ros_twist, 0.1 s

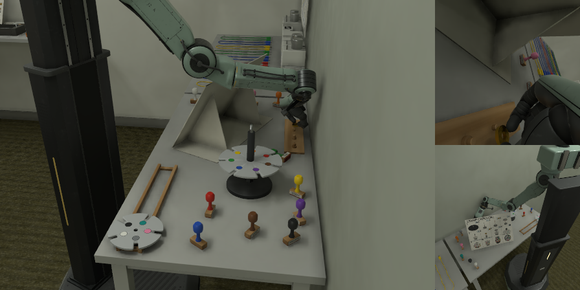R 481 483 54, 24 38 -89, -84 54 0, 8, tips 22 36 129, 24 74 131, 8 53 81, -13 50 73. Base. Camera 962 -879 728, -46 75 -47, 86 52 0

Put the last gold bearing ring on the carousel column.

twist: {linear: {x: 0.000, y: 0.000, z: 0.000}, angular: {x: 0.00, y: 0.00, z: 0.00}}
gripper: {position: 0.005}
thumb: {thumb_x: 0.000, thumb_y: 0.000, thumb_z: 0.000}
index: {index_x: 0.000, index_y: 0.000, index_z: 0.000}
middle: {middle_x: 0.000, middle_y: 0.000, middle_z: 0.000}
ring: {ring_x: 0.000, ring_y: 0.000, ring_z: 0.000}
cmd_vel: {linear: {x: 0.000, y: 0.000}, angular: {z: 0.00}}
